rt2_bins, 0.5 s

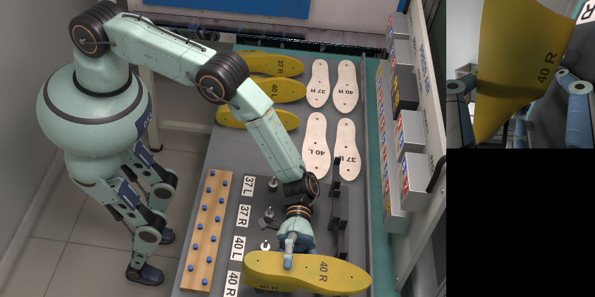R 546 -489 87, -1 -100 -6, 25 6 -97, 95, tips 0 -66 146, 49 31 148, -37 22 147. Base. Camera 484 -1076 1137, -11 67 -74, 99 17 0

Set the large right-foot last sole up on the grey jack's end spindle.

0 129 132 127 130 129 127 48 127 94 128 150 155 131 115 152 131 128 128 128
